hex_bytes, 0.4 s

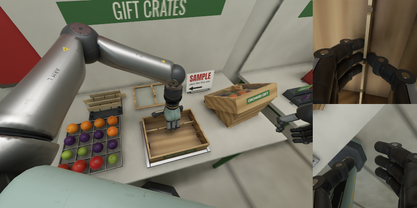R 488 405 203, 0 100 -1, 89 0 -45, 30, tips 0 -24 144, 23 23 146, 0 23 146, -23 23 146. L 73 559 314, 2 99 -15, -24 15 96, 1, tips 0 10 145, 23 -8 147, 0 -9 147, -23 -9 147. Base. Camera 609, 0 77 64, 100 0 0

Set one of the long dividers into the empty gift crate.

800800800800800800C348008008008008008008008008008008008008067E6722800800800DE180087F804800788806800790804800790803800800800
